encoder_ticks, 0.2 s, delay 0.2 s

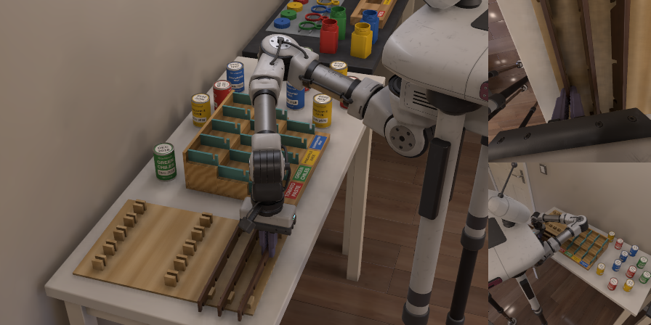R joints 3 102 -93 132 -83 80 18, 406 317 24, 0 0 -100, 94 33 0, 5. Torso joints 593. Base. Camera -276 1234 1056, 51 -64 -57, -79 -61 -3
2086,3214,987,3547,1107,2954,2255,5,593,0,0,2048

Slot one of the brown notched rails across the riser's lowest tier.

2143,3243,1062,3566,1174,2984,2223,0,593,0,0,2048
